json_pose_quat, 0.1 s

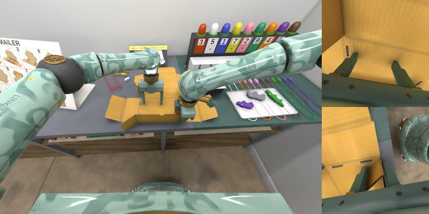R 439 -100 29, 5 0 -100, -100 -3 -5, 37. L 533 43 17, -30 0 -95, -1 -100 0, 80. Base. Head 0 54. Camera 178 0 469, 58 0 -81, 0 -100 0
{"right": {"position": [0.439, -0.100, 0.029], "rotation": [0.015, -0.717, 0.697, -0.018], "gripper": 0.037}, "left": {"position": [0.533, 0.043, 0.017], "rotation": [0.000, -0.988, 0.005, 0.152], "gripper": 0.080}, "base": [0.000, 0.000, 0.000], "head": [-0.001, 0.950]}

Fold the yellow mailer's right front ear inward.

{"right": {"position": [0.439, -0.082, 0.028], "rotation": [0.015, -0.716, 0.698, -0.018], "gripper": 0.025}, "left": {"position": [0.532, 0.043, 0.009], "rotation": [-0.001, -0.988, 0.007, 0.155]}}
